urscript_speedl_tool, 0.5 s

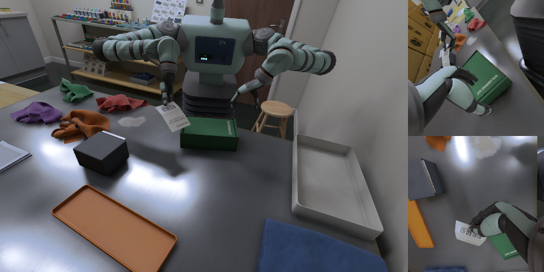R -113 338 633, 12 34 -93, -5 94 34, 0, tips 13 38 104, 18 45 105, 4 46 105. L 178 349 663, 14 99 -1, 99 -14 -2, 61, tips 13 -2 105, 18 -77 105, 3 -76 105. Base. Camera 509, 4 59 80, 100 -7 0

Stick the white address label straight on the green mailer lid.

speedl(in_tool([-0.105, 0.001, -0.016, -0.01, -0.66, -0.23]), a=5) # right
rq_move(255) # right
set_thumb([0.000, 0.000, 0.000]) # right
set_index([0.000, 0.000, 0.000]) # right
set_middle([0.000, 0.000, 0.000]) # right
speedl(in_tool([0.000, 0.000, 0.000, 0.00, 0.00, 0.00]), a=5) # left
rq_move(60) # left
set_thumb([0.000, 0.000, 0.000]) # left
set_index([0.000, 0.000, 0.000]) # left
set_middle([0.000, 0.000, 0.000]) # left
set_base([0.000, 0.000, 0.000])
